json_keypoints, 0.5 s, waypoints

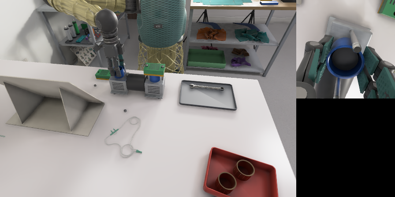R 744 -153 125, 0 0 -100, -100 7 0, 50. Base. Camera 1403 111 603, -69 -13 -71, -13 99 -5
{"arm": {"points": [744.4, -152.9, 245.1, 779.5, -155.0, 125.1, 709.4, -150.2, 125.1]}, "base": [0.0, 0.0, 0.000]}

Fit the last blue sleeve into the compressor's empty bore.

{"arm": {"points": [744.4, -153.2, 238.4, 774.8, -155.1, 118.5, 714.4, -150.9, 118.3]}}
